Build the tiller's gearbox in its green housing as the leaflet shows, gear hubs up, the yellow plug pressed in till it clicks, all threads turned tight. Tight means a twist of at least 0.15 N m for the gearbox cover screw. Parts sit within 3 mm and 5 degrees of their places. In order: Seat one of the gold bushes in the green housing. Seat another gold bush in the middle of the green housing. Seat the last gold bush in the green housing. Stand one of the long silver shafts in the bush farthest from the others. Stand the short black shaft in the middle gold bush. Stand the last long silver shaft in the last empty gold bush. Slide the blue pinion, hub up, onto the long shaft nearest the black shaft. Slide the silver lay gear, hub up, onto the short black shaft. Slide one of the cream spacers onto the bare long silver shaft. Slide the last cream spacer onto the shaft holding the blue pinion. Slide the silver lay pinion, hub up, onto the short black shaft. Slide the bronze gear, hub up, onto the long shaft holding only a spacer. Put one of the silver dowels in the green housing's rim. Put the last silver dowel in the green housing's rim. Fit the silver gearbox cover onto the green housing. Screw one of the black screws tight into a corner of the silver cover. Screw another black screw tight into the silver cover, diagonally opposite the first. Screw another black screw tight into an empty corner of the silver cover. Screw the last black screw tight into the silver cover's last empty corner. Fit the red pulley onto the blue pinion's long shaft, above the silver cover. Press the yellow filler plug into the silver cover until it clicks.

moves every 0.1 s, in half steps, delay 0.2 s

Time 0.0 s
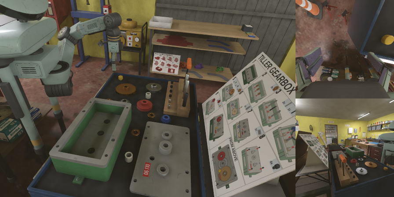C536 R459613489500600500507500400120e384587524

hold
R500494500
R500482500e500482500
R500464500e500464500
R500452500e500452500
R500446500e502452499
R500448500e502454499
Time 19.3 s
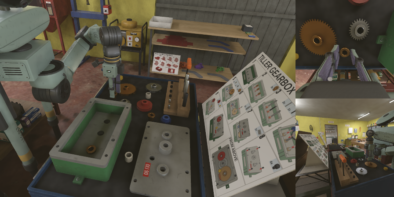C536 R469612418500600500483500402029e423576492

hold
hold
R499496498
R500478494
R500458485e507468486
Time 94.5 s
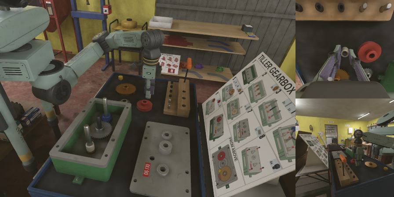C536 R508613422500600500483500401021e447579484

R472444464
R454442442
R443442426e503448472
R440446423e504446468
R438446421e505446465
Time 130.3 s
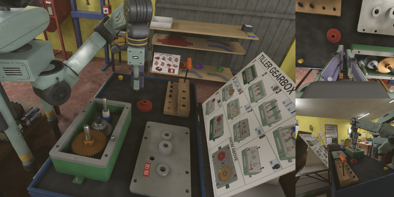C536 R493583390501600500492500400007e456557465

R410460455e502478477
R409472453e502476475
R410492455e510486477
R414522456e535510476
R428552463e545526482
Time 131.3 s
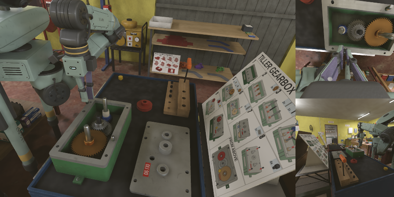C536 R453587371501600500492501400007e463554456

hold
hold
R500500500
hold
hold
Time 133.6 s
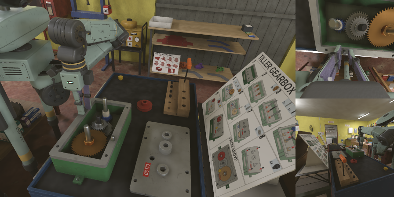C536 R451596369500600500492500400019e468559455

R543424483e499474471
R570434473500502500532e505478464
R590458466500504500500e518490460
R603486460e530502457
R607508459501504498500e533510458
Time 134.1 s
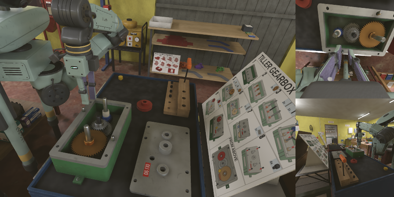C536 R462581365500600500490500400022e469554447

R608526461501504498500e533518460
R606540462499504498500
R605548460499504498500
R599550462499504496500
R599550462499504496500
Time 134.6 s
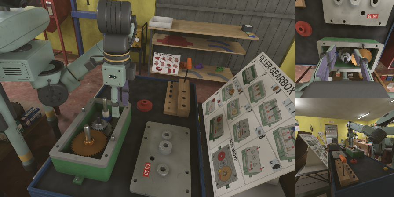C536 R486584356499600500487500401051e476558439

R598550464
R594546465499504498500
R581540470
R562532476
R542522485
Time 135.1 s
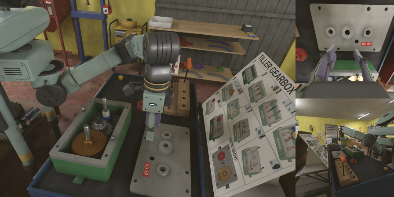C536 R511596347499600501484500401051e485566427

R525514491
R509506496499502498500
R501502498
hold
hold
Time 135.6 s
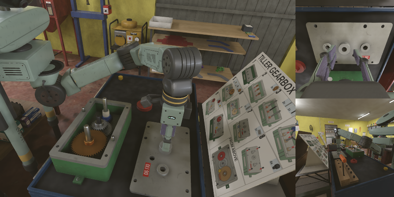C536 R521602343500600501483500402051e488569422

hold
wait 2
R501512502
R501526504
R503534503
R501532502
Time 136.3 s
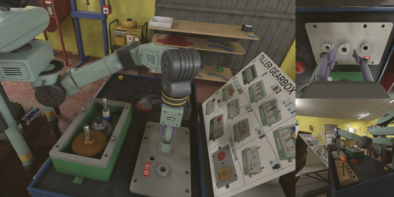C536 R521604343500600500482500402051e488570423

R500526500
R500520500
hold
hold
R500500500
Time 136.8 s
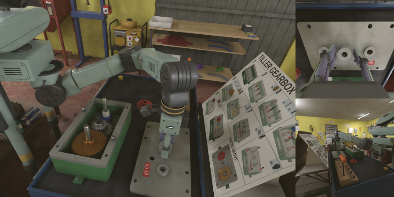C536 R522610343500600500482500402051e489573424

R500500500500500500460
R500500500500500500460
R500500500500500500460
R500500500500500500460
R500500500500500500462
hold
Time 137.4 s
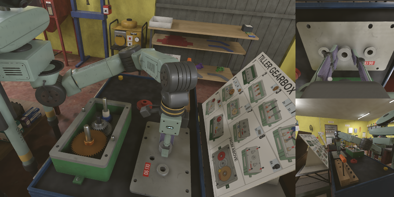C536 R522610343500600500482500402038e489573424

hold
hold
R498490501
R496470501
R483440505
R461414508
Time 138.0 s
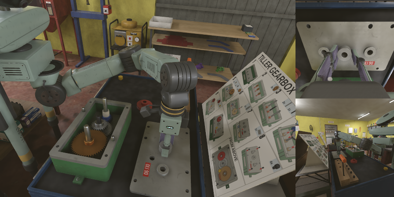C536 R521610344500600501483501402038e489573424

R442398515
R432400518e468446519
R425412520498500501500e469452523
R417424522e468458527
R409436524
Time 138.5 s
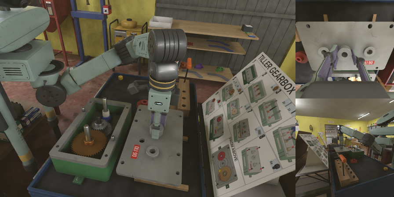C536 R509589347500600500483500402038e482561427

R401450526
R396466527498500501500
R396482527
R403494525497500503500
R417498522e480494534
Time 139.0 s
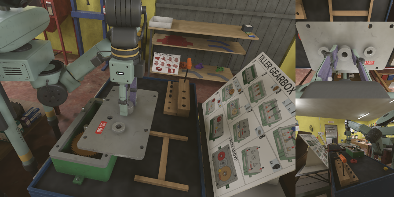C536 R487577352501600500483500402038e476555434

R438498516
R457496511
R475496507498500501500
hold
hold
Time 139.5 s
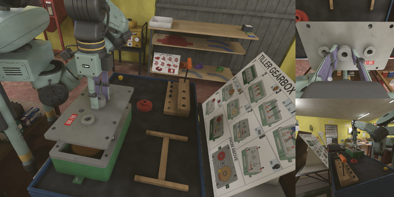C536 R468578357500600499483499401038e472553441

R500494500
hold
hold
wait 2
R500504500
R498512501
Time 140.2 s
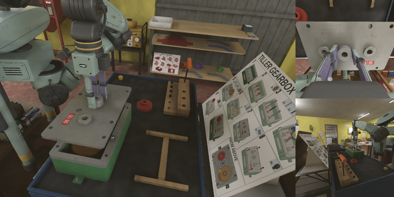C536 R467578358500600498483498402038e472553441

R498516501
R498514501
R500522500
R501530502
R501532502
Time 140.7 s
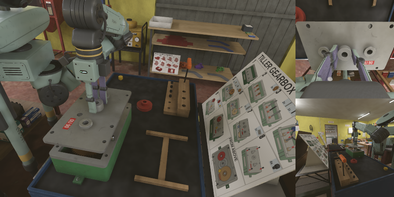C536 R467582358500600498483498402038e473555442

R498526501
R498520499e500504506
R500516500
R501514502
R500510500
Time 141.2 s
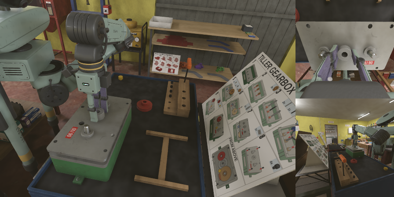C536 R467592358500600498483498402038e474559445

hold
R498496501
hold
hold
hold
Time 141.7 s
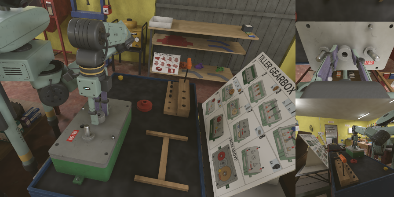C536 R467594358500600498483498402038e474560445

R500502500500500500510
R500502500500500500509
hold
hold
R498488501
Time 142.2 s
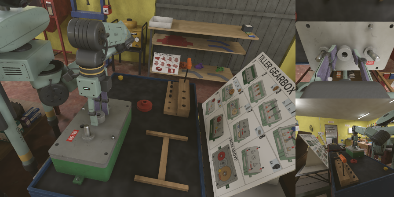C536 R467594358500600498483498402048e475560445

R498468501502500499500
R508446506
R522430519504498501500
R541442537502498501477
R562474556502496499500
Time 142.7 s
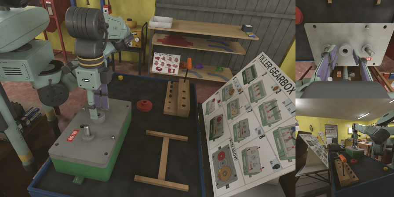C536 R469584360500600499483499401047e473556444

R576506571502494499500e493534552
R582524576500494500500e492542556
R577532573500494500500e491540552
R576536571502494499500e476522552
R576536571501494498500e471516549
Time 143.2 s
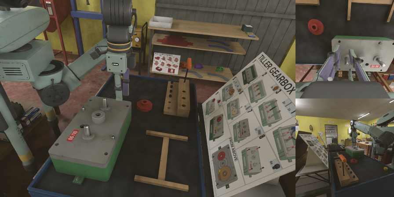C536 R485583375499600499487499401024e472562453

R578536570501494498500e468510544
R578534570499494498500e470506537
R578534570500494500500e479512530
R577534573502494499500
R576536571501494498500e489514520
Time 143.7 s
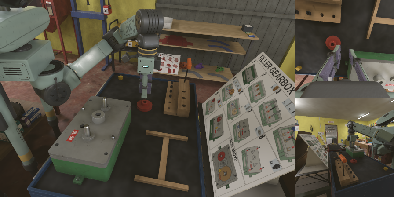C536 R507593395499600499493499400024e464568466

R576536569501494498500e485500514
R576534569501494498500e492504510
R568530563499494498500
R559528553499494498500
R546520540
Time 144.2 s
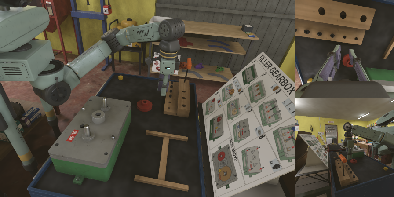C536 R525601411499600500498500400024e463570469

R532514527
R516508514
R508504506
R502500501
hold
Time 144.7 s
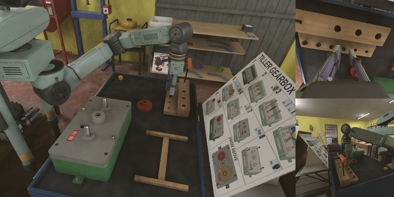C536 R533605419500600500500500400024e465574469

hold
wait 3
R498514501
R498526501
R499530502
R500524500500498500476
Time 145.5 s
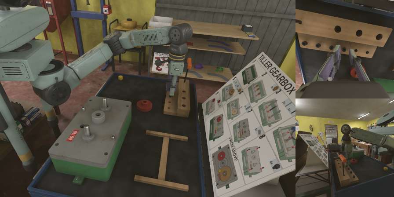C536 R533607420500600500500500400024e464574470

R500514500
R500504500500500500500
R500500500
hold
hold
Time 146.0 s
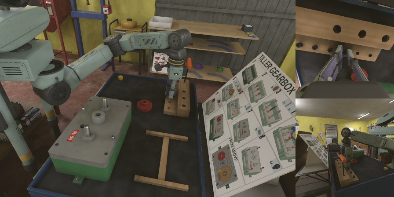C536 R533611420500600500500500400011e464577471

hold
hold
R500496500
R500478500
R497458497500498500500
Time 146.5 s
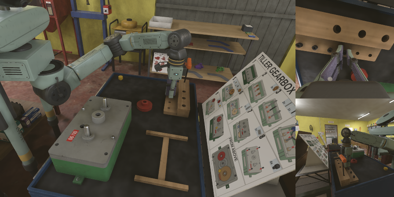C536 R533611420500600500500500400009e464577471

R489448490500486500500
R481450482500468500500
R475460477500436500500
R473474474500408500500
R468482471500394500500e473450491
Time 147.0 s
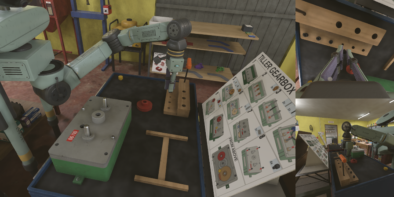C536 R530600416500600500524500403009e463569469

R464482466498394501500e473454491
R459480463498390501500e482470494
R462482465498392501500e498494499
R462484465501390502500e503500497
R462484465501392502500e498490494
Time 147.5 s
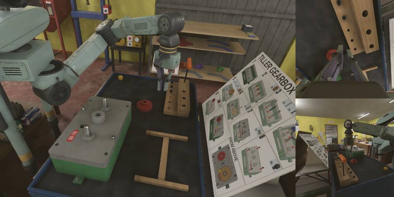C536 R521595408501600500594499465009e458561467

R461482463500392500500e497488495
R459482463498392501500e503498495
R461482463498392501500e507502494
R462482465500392500500e502492491
R462482465500392500500e503490489
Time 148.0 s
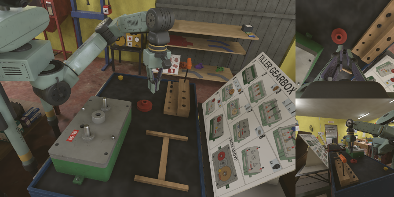C536 R511591399500600500587500550009e458559466

R459482463498392501500e503490489
R462484465499392502500e505492488
R464484466501392502500e509494487
R467488469500394500500e507494488
R468494471500396500500e508498490
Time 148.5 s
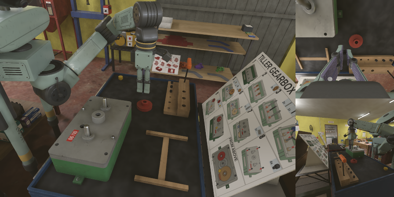C536 R500586389500600500498500600009e459557463

R462504466498396501500e514504490
R459510461498398501500e518508489
R464516466500412500500e510500489
R470516473501424502500e506498490
R481512482499446502500e509504494
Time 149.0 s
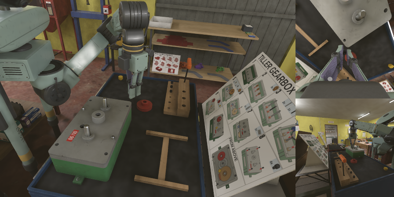C536 R491587380501600500421500561009e462557460

R489508488498464501500e506504498
R495506495500482500500
hold
hold
hold
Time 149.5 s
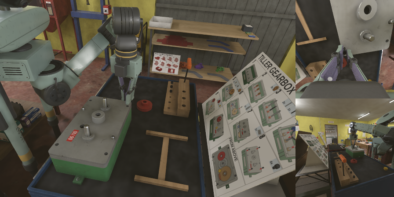C536 R488589377500600500407500536009e462557459

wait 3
R500506500498500499500
R500510500
R500512500
R500508500
R500506500
R500506500
